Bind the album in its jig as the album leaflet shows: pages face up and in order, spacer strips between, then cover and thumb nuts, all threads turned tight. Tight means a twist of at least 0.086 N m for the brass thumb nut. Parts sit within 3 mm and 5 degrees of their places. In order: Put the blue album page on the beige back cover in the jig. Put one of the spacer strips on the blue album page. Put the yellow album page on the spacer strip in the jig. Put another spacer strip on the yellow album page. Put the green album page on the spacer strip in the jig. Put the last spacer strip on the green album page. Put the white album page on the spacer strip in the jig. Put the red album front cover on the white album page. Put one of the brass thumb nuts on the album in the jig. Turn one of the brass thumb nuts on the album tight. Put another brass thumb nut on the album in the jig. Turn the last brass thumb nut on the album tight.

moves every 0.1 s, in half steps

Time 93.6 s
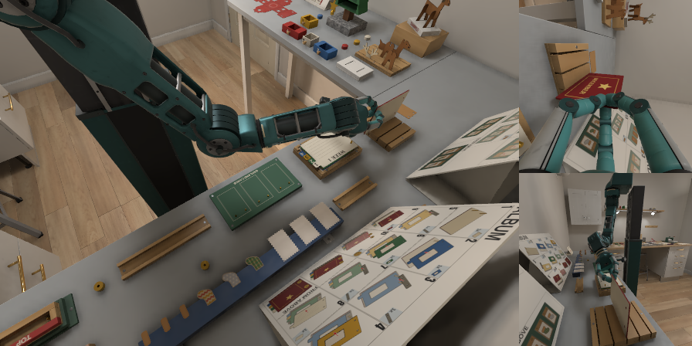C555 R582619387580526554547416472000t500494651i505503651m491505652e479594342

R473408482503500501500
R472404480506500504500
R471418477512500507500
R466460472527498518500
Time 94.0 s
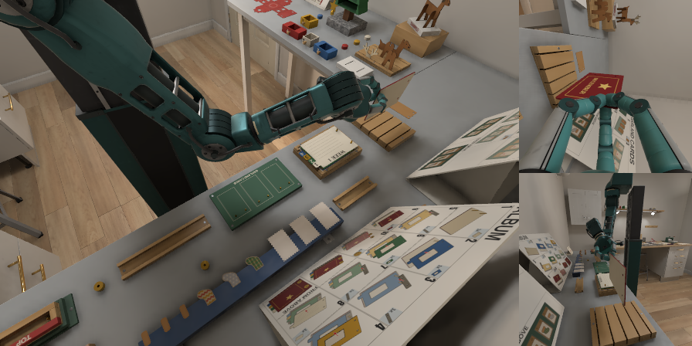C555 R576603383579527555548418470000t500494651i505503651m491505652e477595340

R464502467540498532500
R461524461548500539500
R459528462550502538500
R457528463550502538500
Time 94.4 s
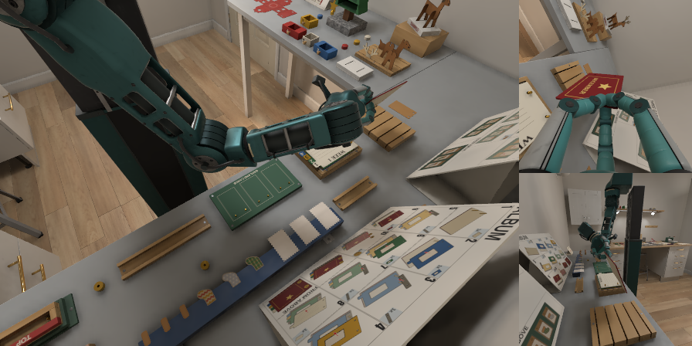C555 R568603376574527562564442449000t500494651i505503651m491505652e474597334

R458526465548502539500
R458526465548504539500
R457528463548506539500
R457530463546506540500
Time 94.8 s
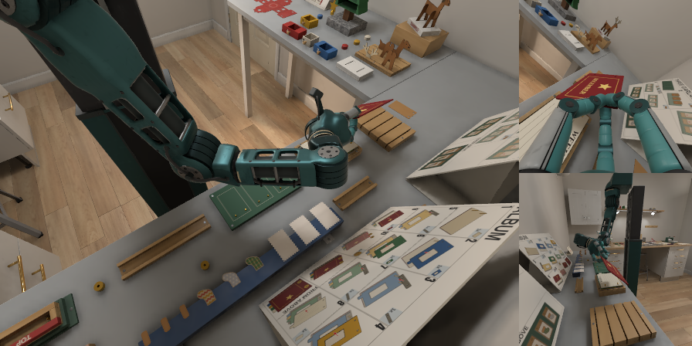C555 R559608369568524569573482434000t500494651i505503651m491505652e468599330

R456534461545506542500
R456538461544508543500
R454544460540508545500
R457546463532508542500
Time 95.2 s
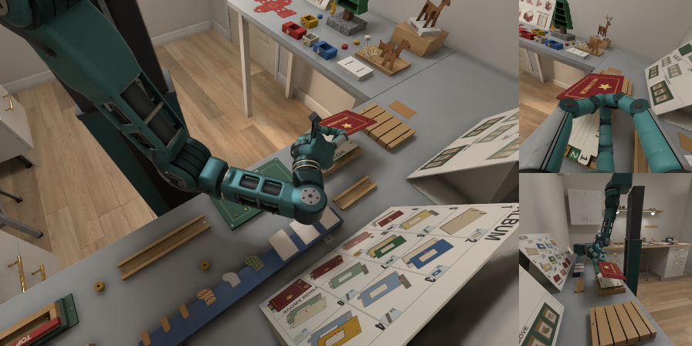C555 R549617360565521573566532432000t500494651i505503651m491505652e461602327

R463544469523506538500
R473534477514504529500
R482524486508502521500
R493512495
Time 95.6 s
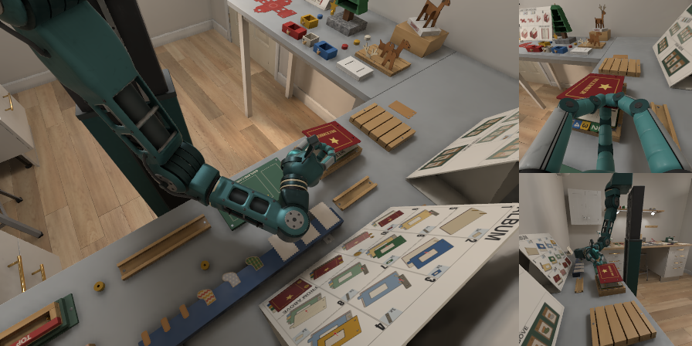C555 R543624355562526574555553436000t500494651i505503651m491505652e458603326

hold
R500500500
hold
R500500500
R504502503
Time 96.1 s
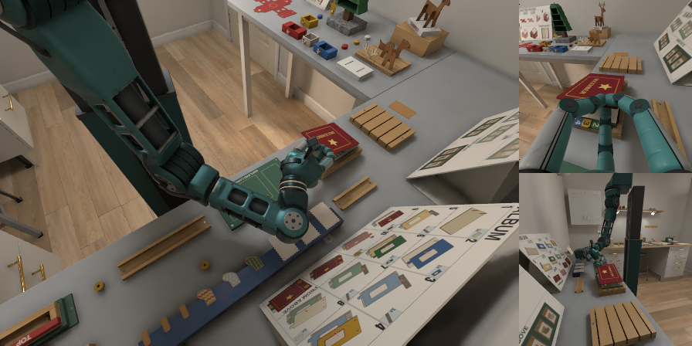C555 R542625355562527574554554436000t500494651i505503651m491505652e458603326

R507504505
R507508505
R504512504
R503514501
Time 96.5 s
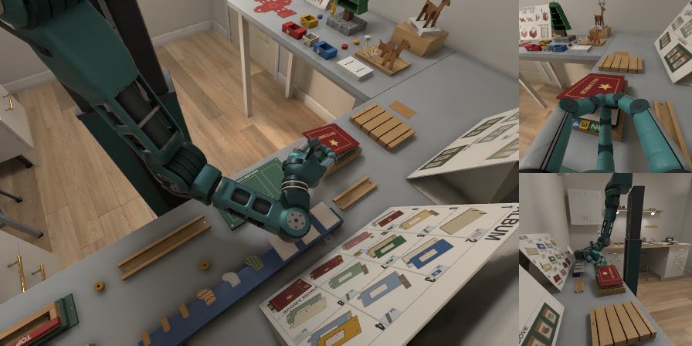C555 R544627356562527574554554436000t500494651i505503651m491505652e459602326

R500510500
R500506500
hold
hold
hold
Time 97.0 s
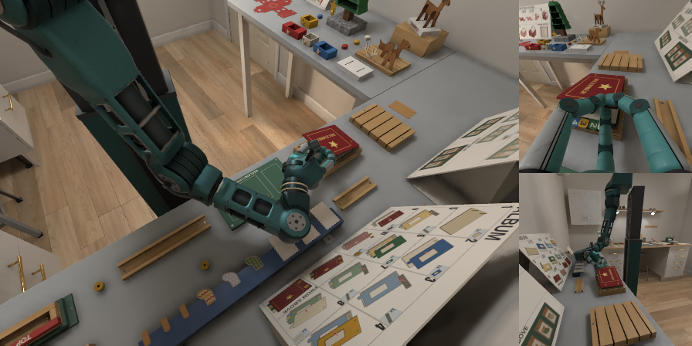C555 R544628356562527574554554436000t500494651i505503651m491505652e460602326

R500500500498500501500t500523483i470483471m532481471
R500502500496500504500t500508493i486492487m517490487
R500502500495500507500t500490500i507504498m497502498
R500502500496500506500t500483502i515509501m489506501
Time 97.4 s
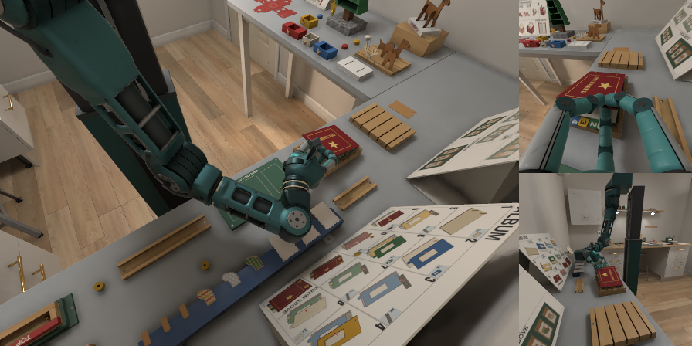C555 R544628356561530573553554434001t500492649i506504650m490506651e460602326

R500504500496500506500t500484503i516510503m488507502
R500504500495500507500m490506502
R500502500495500507500t500497501i504502501m496502501
R497502499494500510500
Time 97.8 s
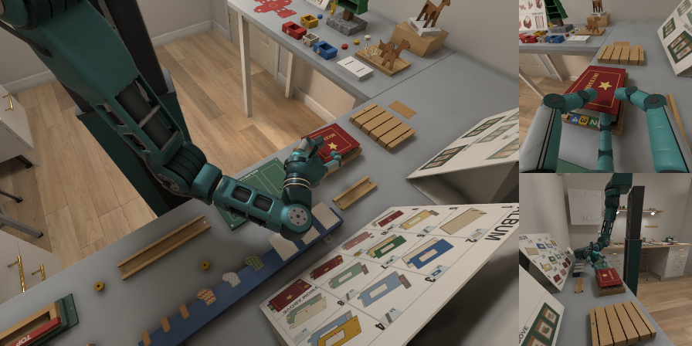C555 R544629356559535572550554432031t500476652i521512652m480512652e459602326

R490502494491500513500
R482500486489500514500t500501500
R473498482488502517500
R466496477487502520500
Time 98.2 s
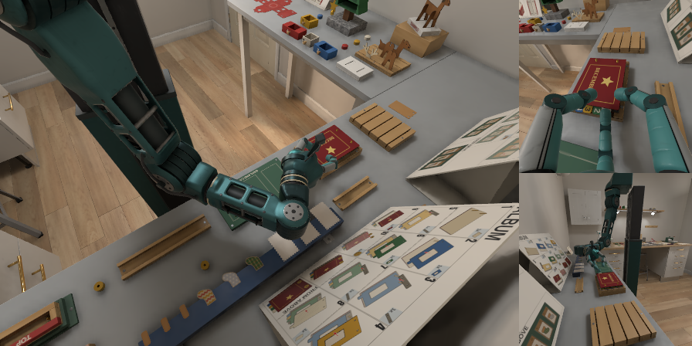C555 R540630353555548568543554428031t500477653i521512652m479512653e456603327

R454500460488512526500m501500500
R443502443491524531500
R431504432492536538500
R424504424494542541500
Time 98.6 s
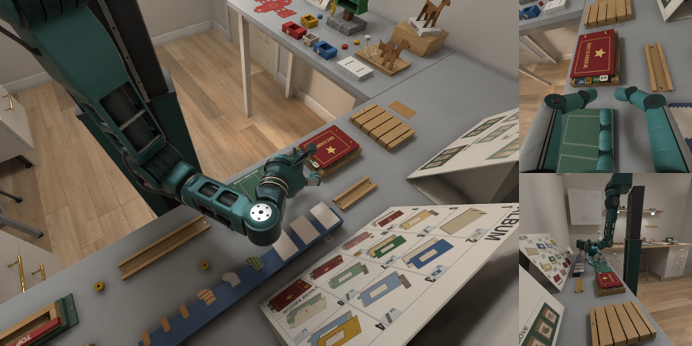C555 R527630340553565554515556418030t500477653i521512652m480512653e446606330

R423504424494548543500
R425504425495550540500
R429504428495552540500
R431504432495552540500
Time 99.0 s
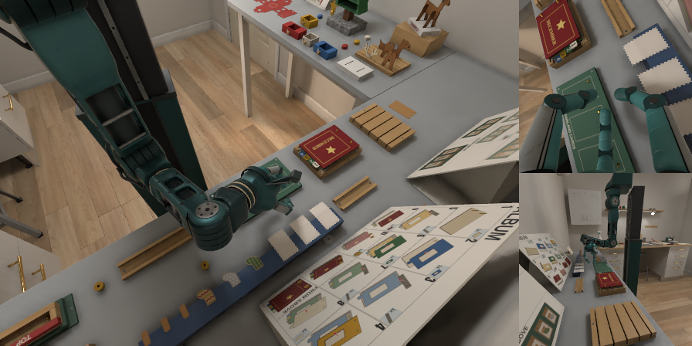C555 R511632324547581534469551420030t500477653i521512652m480512653e435607336

R431504433494552538500
R431504433494552537500
R432504435495554536500
R434504434495554536500
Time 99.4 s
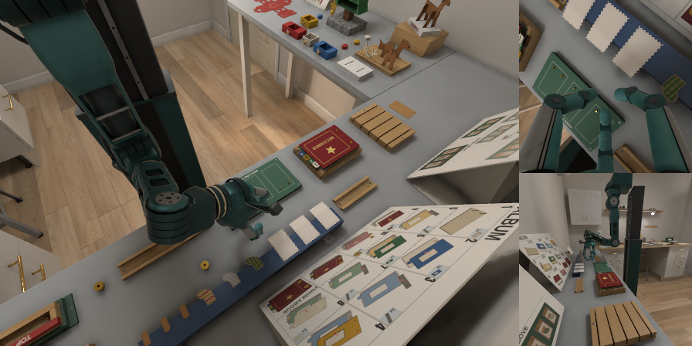C555 R496633310534593516430536438030t500477653i521512652m480512653e431606342

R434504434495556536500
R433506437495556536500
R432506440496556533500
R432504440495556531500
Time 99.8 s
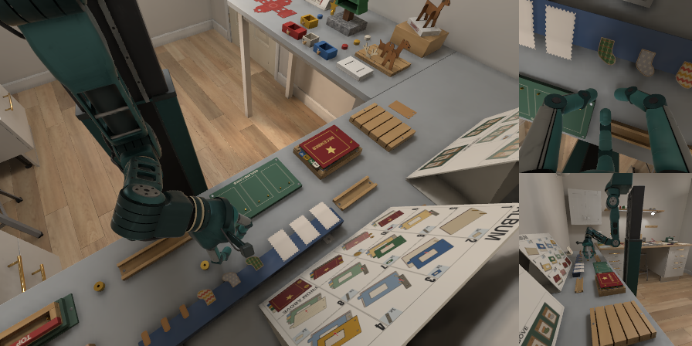C555 R482634297515599505405516472030t500477653i521512652m480512653e431606344

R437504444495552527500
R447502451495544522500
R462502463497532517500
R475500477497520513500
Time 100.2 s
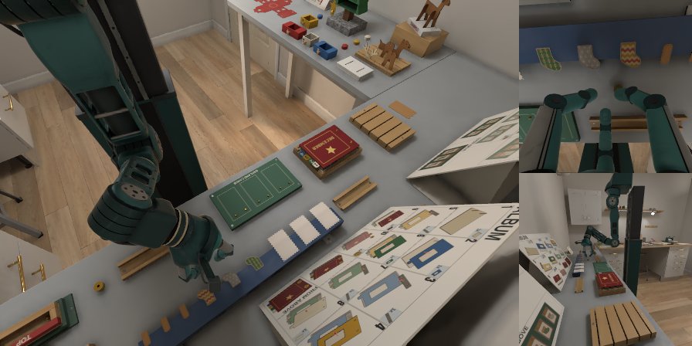C555 R472634289503600501400503498030t500477653i521512652m480512653e432606343

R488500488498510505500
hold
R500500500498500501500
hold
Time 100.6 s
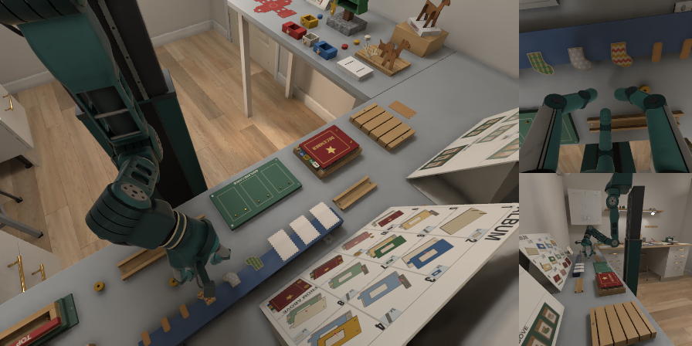C555 R470634287500600500400500503030t500477653i521512652m480512653e432606343

hold
hold
R490500494500506500500
R476500487500516500500
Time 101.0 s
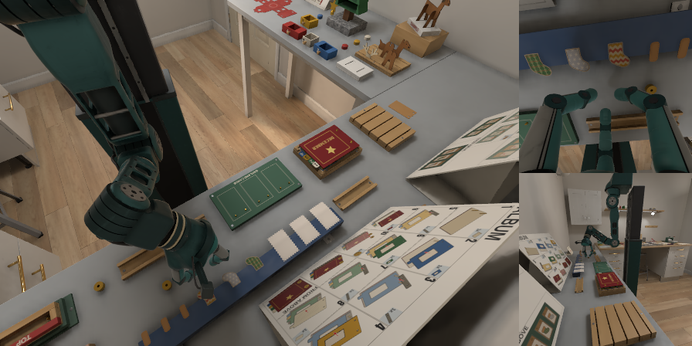C555 R469634287500600500400500505030t500477653i521512652m480512653e432606343

R455500477500530500500
R438502468501542502500
R429502464501550502500
R429500464500548500500
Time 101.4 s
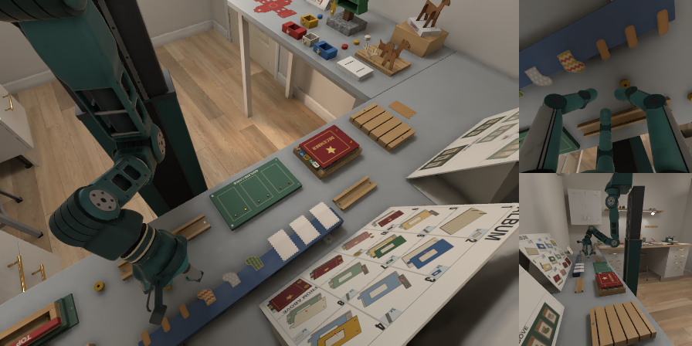C555 R456634280500600501406500535030t500477653i521512652m480512653e433606345

R444500472500536500500
R464500482498524501500
R483500493
R495500498
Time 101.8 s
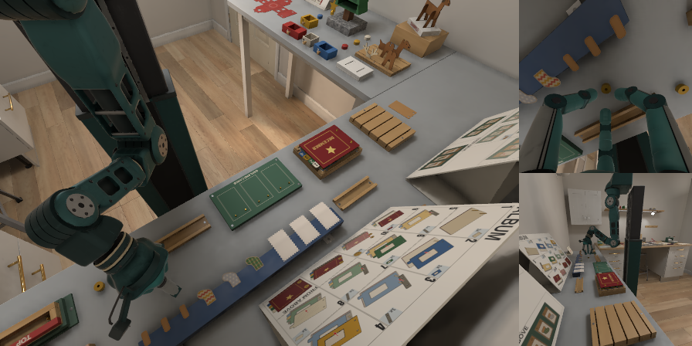C555 R449634277501600500413501548030t500477653i521512652m480512653e434606345

hold
hold
R500512500500502500500
R500524500
R500536500
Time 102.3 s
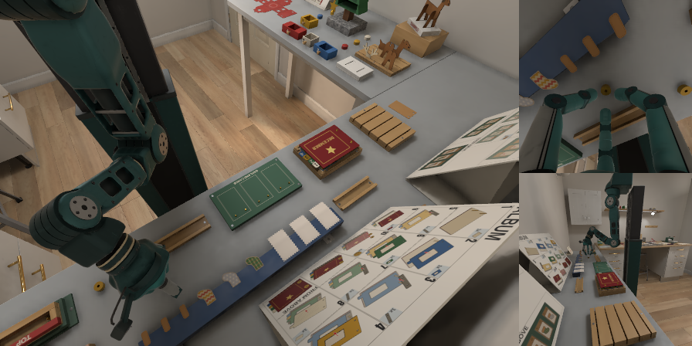C555 R449637277500600500413500549030t500477653i521512652m480512653e434606346

R500540500
R500536500
R500528500
R500516500
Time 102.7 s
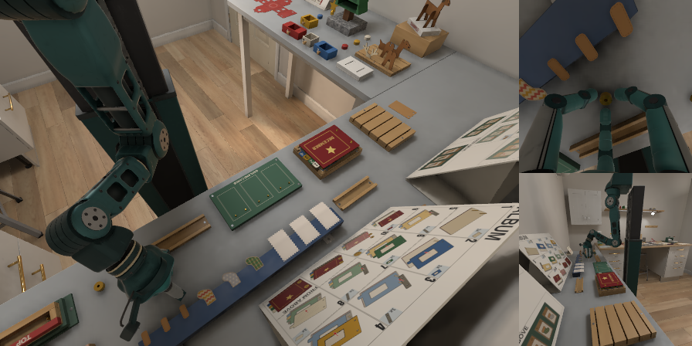C555 R449643277500600500413500549030t500477653i521512652m480512653e434606349

hold
hold
Rt500503500i498499500m503498500
Rt500505500i496498500m505497500
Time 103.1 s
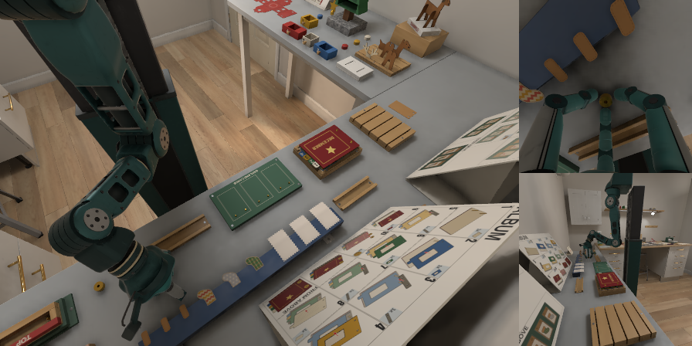C555 R449645277500600500413500549029t500478653i521512652m480511653e434606349

Rt500505500i496498500
Rt500505500i496498500m505497500
Rt500505500i496498500m505497500
Rt500505500i496498500m505497500
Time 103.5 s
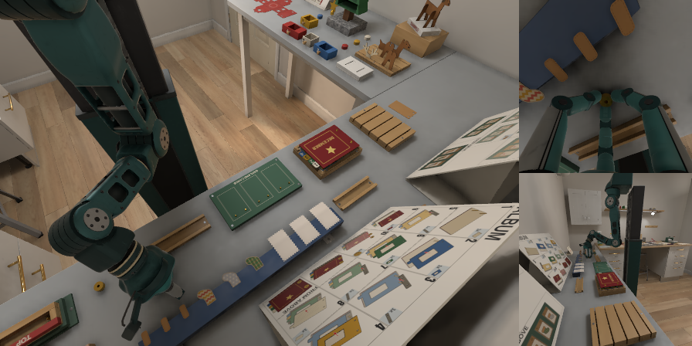C555 R449645277500600500413500549017t500484653i516509653m486508653e434606349

Rt500501500i498499500m501500500
Rt500504498i496497498m505497497
Rt500507496i491495495m509495494
Rt500510495i488493493m512493493
Ri489494494
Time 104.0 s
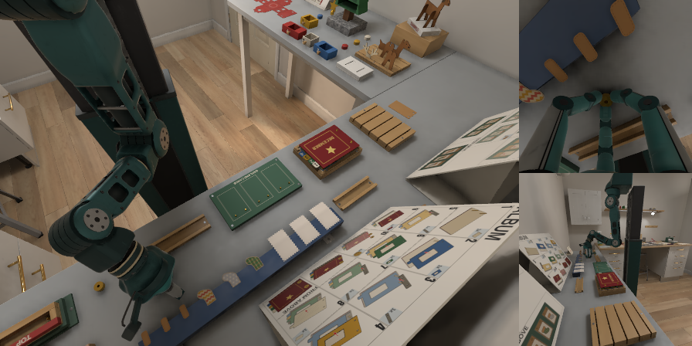C555 R449645277500600500413500549015t500485653i515509652m487508652e434606349

hold
Rt500509496
R500500500501500502500
hold
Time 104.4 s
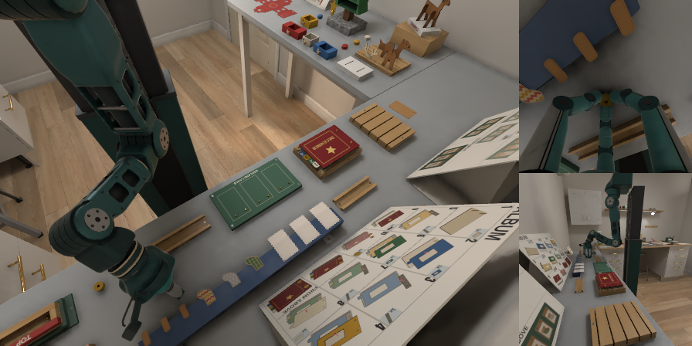C555 R449645277500600500413500549014t500485653i514508652m487507652e434606349

hold
hold
R500492500e500492500
R500478500e500478500
R499462498e500464500
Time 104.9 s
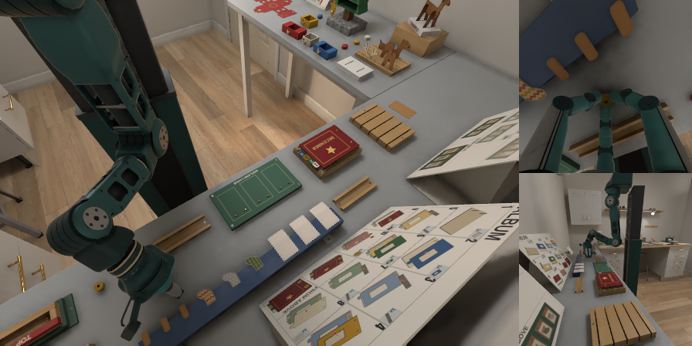C555 R449643277500600500413499549014t500485653i514508652m487507652e434604349

R500450500e501458497
R500446500e501456497
R500450500e499456498
R500454500e500456500
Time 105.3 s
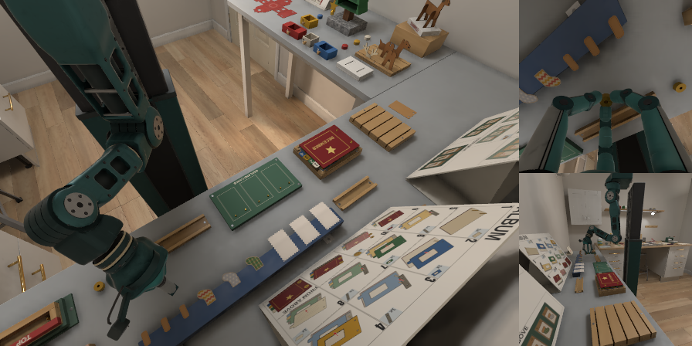C555 R449632277500600500413500549014t500485653i514508652m487507652e434595348

R500458500e500456500
R500458500e500456500
R500458500e500456500
R500456500e500456500
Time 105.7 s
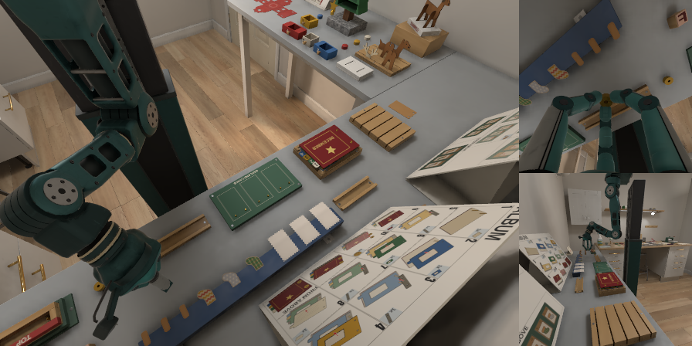C555 R449623277500600500413499549014t500485653i514508652m487507652e434586348

R500462500e501456502
R500474500e500460504
hold
hold
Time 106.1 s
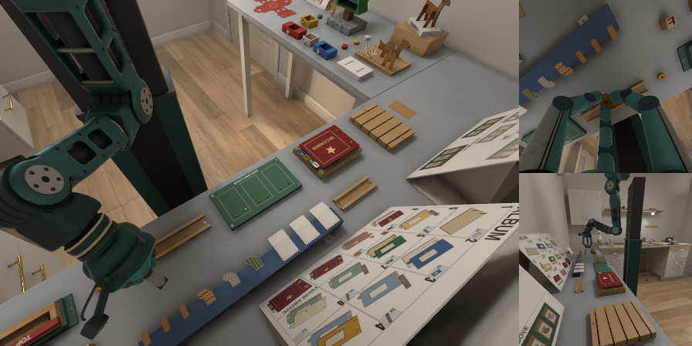C555 R449617277499600500413499549014t500485653i514508652m487507652e434578349

hold
hold
Rt500509495i490494495m510493495
R503500501500498500500
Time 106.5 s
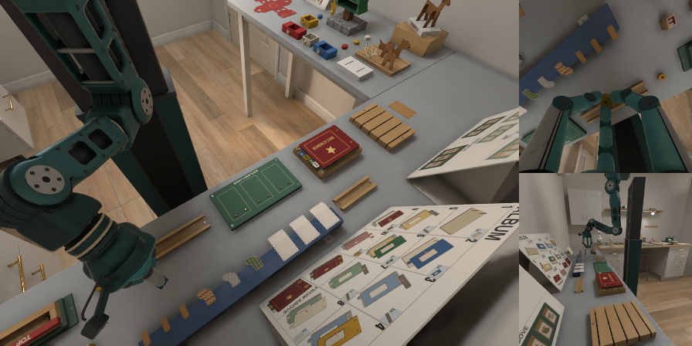C555 R449618277499600500413499549014t500485652i514508652m487507652e434579349

R512502501500492500500
R524504504502482499500
R544508507504470498500
R562512512504456498500
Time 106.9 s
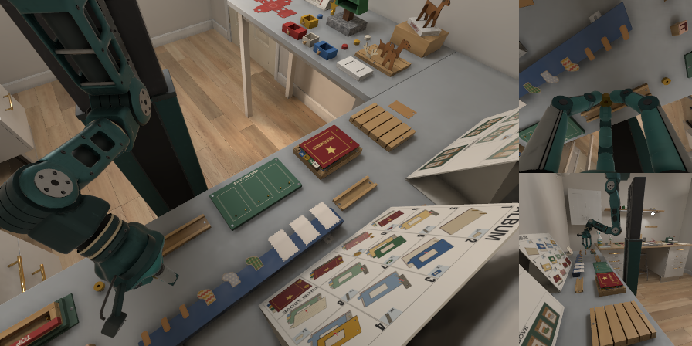C555 R454619278500600501407499538014t500485652i515508652m487507652e433579347

R575514517504446498500
R585516518503440496500
R590516520503436496500
R590516520503436496500
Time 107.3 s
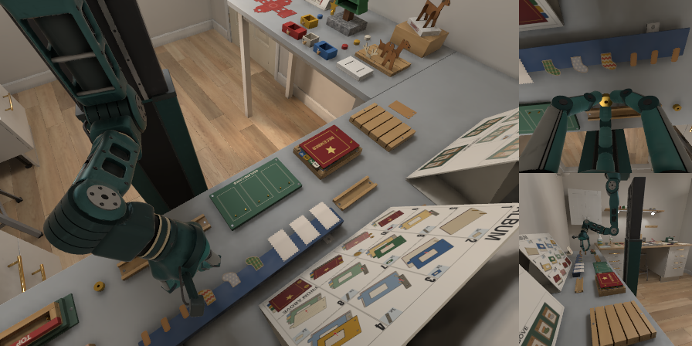C555 R471622281500600503400500497014t500485652i514508652m487507652e433579340

R590514520502436495500
R590514520500436496500
R591514522498436496500t500509496m510493494
R592514524498436496500m510493494
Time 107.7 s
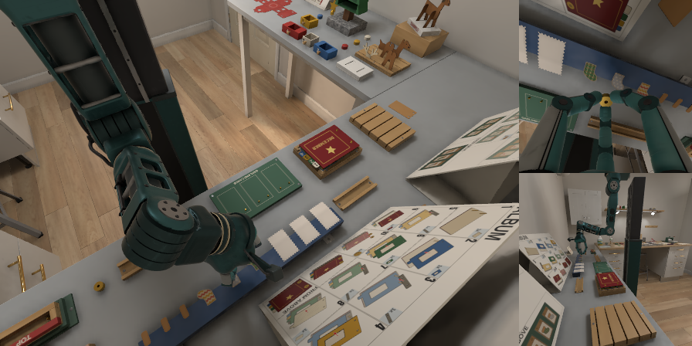C555 R490625286499600503412501453014t500485652i514508652m487507652e439579330

R595512525500436496500m510493494
R595510525501436497500i491493495m510493495
R593508526499436498500i491493495m510493495
R589508527496436497500i491493495m510493495
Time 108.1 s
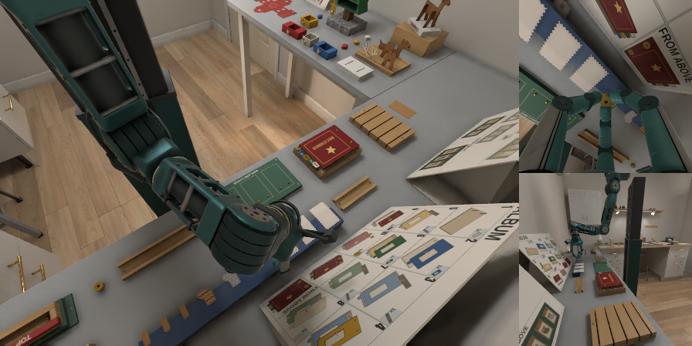C555 R509628291499600501442501418014t500485652i514508652m487507652e451576321

R588506528498436496500i491493495m510493494
R585502527499436498500i491493495m510493494
R580496527499436498500i491493495m510493494
R573494526499440498500i491493495m509493495
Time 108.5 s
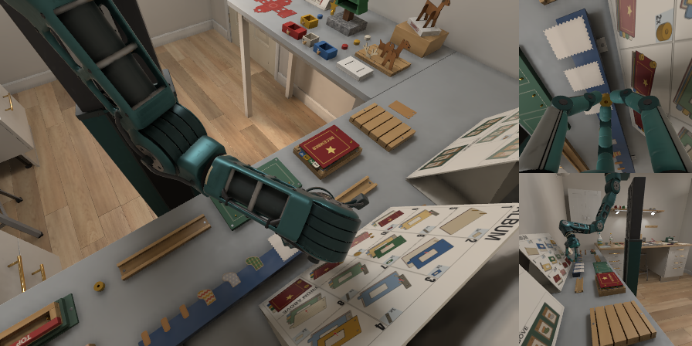C555 R527628297500600500485500401014t500485652i515508652m487507652e469569315

R561492524500446500500i491493495m509493495
R546490522500454500500i491493495m509493495
R530490516500468500500i491493495m509493494
R516494510500482500500i491493495m509492494
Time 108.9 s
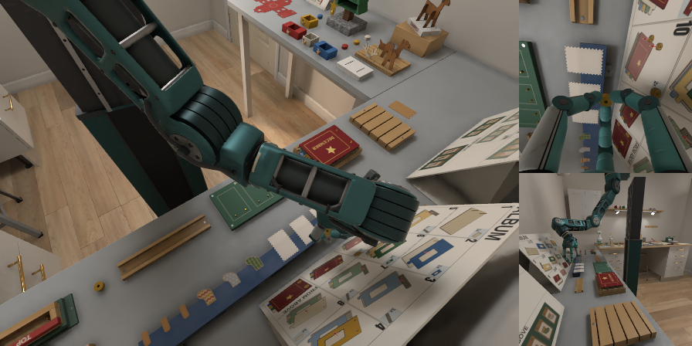C555 R538627301500600499518499402014t500485652i515508652m487507652e482561313

R506496504502492499500i491493495m509492494
Ri491493495m509493495
R499500498500500500500i491493495m509492495
Ri491493495m509492495
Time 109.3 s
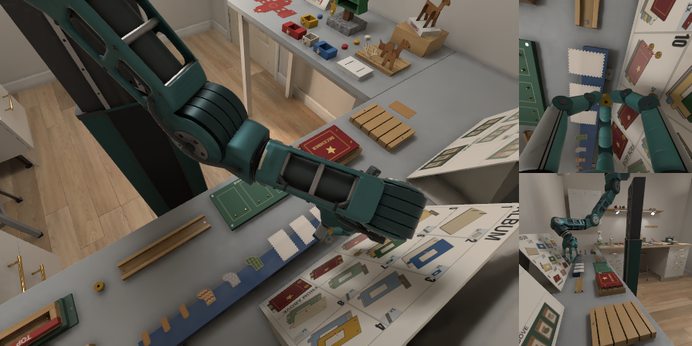C555 R538626302500600500522500402014t500485652i515508652m487507652e483560313

Ri491493495m509492495
Ri491493495m509492495 B500500501
Ri491493495m510492494 B500500508
Ri491493495m510492494 B500500520
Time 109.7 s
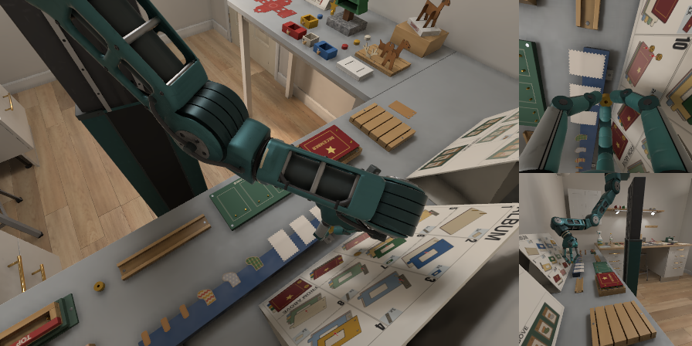C555 R539627303500600500523500403014t500485652i514508652m487507652e484560313

Ri491493495m509492494 B500500534
R501500502i491493495m509492495 B500500546
R502500504i491493495m509492495 B500500557
Ri491493495m509492495 B500500566
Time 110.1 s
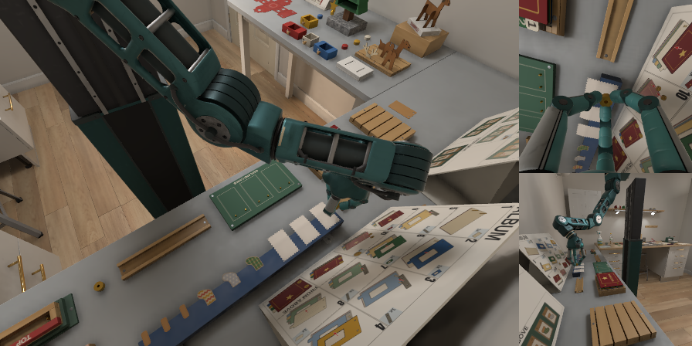C555 R545627320500600500537500407014t500485652i514508652m487507652e488560321

Ri491493495m509492494 B500500572
Ri491493495m509492494 B500500577
Ri491493495m509492494 B500500580
Ri491493495m509492495 B500500581
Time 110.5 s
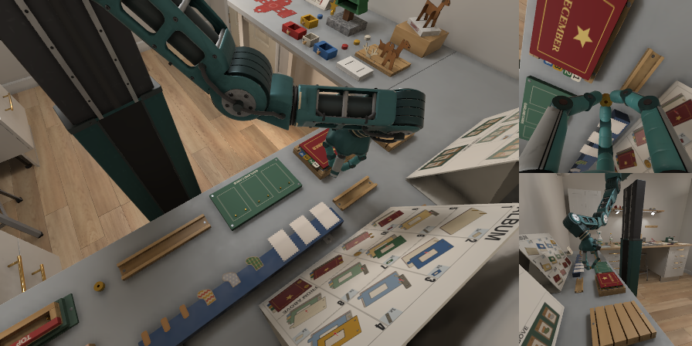C555 R550627347500600500556500417014t500485652i515508652m487507652e494560335

R501500502i491493495m509492495 B500500579
Ri491493495m509492495 B500500575
Ri491493495m509492495 B500500568
Ri491492495m509492495 B500500560
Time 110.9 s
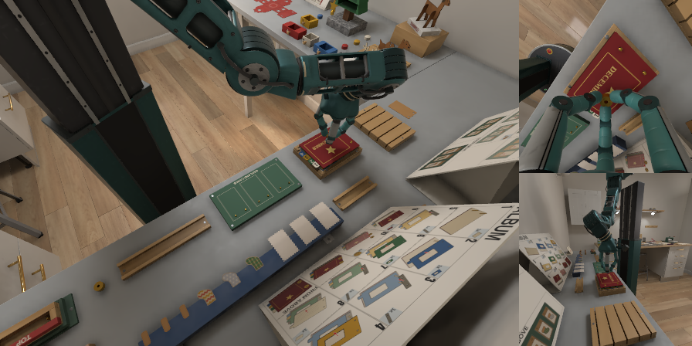C555 R550627374500600500572500431014t500485652i514508652m487507652e497560350

R499498498i491492495m509492494 B500500550
R498498496i491492495m509492494 B500500539
Ri491492495m509492494 B500500526
R501500497i491492495m509492495 B500500513
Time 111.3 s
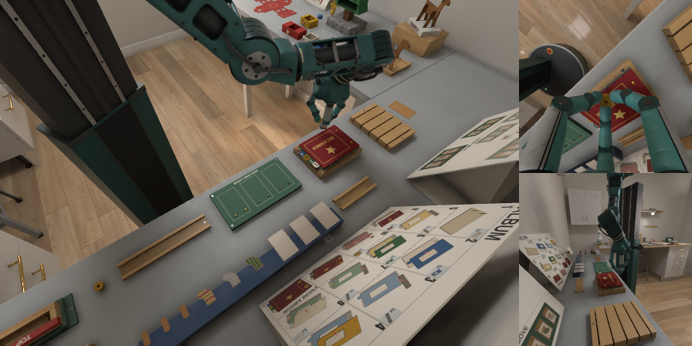C555 R547626386500600500579500439014t500485652i514508652m487507652e497560359

R501500497i491492495m509492495 B506500503
Ri491492495m509492495 B520500499
Ri491492495m509492495 B536500499
Ri491492495m509492495 B546500500
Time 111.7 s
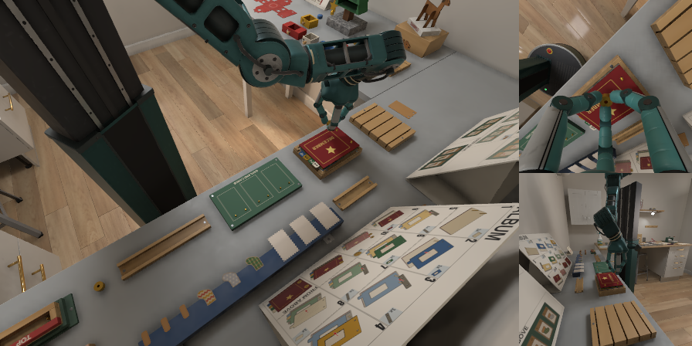C555 R554626381501600500579499439014t500485652i514508652m487507652e504560356

Ri491492495m509492495 B549500501
Ri491492495m509492494 B543500501
R498498501i491492495m509491494 B529500501
Ri491492495m509491494
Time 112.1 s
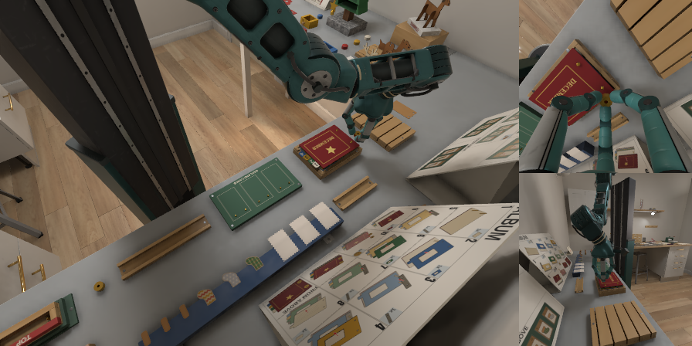C555 R571627373500600501579501439014t500485652i514508652m487507652e519560347

Ri491492495m509492495
Ri491492495m509492495
Ri491492495m509492495
Ri491492495m509491495
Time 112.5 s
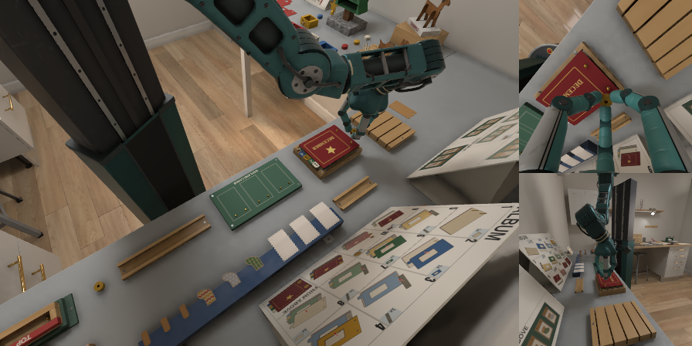C555 R568626375501600500579499439014t500485652i514508652m487507652e519560347

Ri491492495m509491495
Ri491492495m509491494
Ri491492495m509491494
Ri491492495m509491494
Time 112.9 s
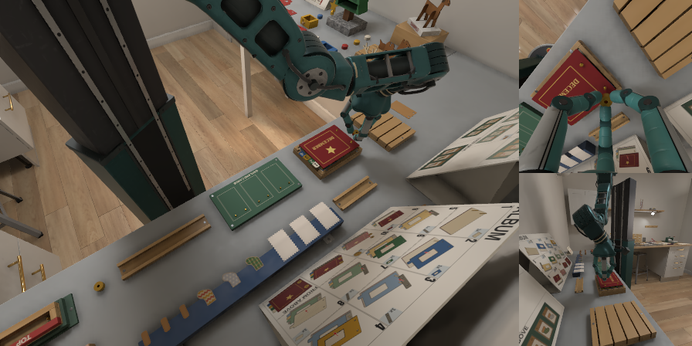C555 R569627374500600500579500439014t500485652i514508652m487507652e519560347

Ri491492495m509491494
Ri491492495m509491494
R504504498500496500500i491492495m509491494
R502506499500490500500i491492495m509491494
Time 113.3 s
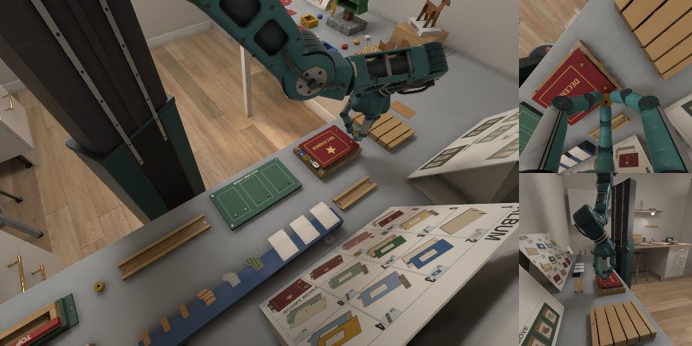C555 R569627374501600500580500440014t500485652i515508652m487507652e519560347

R499508503500484500500i491492495m509491494
R497512504500480500500i491492495m509491494
R499514503500478500500i491492495m509491494
R501512502501476502500i491492495m508491494
